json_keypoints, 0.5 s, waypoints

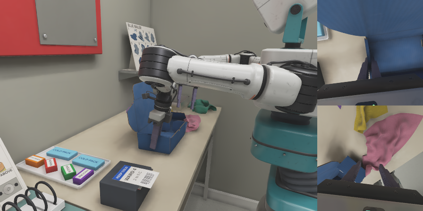R 525 -253 118, -3 28 -96, -76 -63 -16, 70. L 500 105 34, 18 3 -98, 16 -99 0, 9. Base. Camera 74 784 429, 50 -83 -27, -85 -52 3
{"right": {"points": [528.8, -286.4, 233.7, 558.9, -224.6, 125.5, 490.9, -281.7, 111.4]}, "left": {"points": [479.4, 101.6, 151.6, 502.7, 90.2, 33.5, 498.1, 119.0, 33.5]}, "base": [0.0, 0.0, 0.000]}

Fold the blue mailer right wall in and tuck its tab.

{"right": {"points": [518.8, -283.9, 239.9, 554.6, -235.1, 127.0, 472.4, -270.8, 121.2]}, "left": {"points": [480.0, 101.3, 151.2, 502.6, 91.3, 33.0, 498.3, 117.9, 33.0]}}
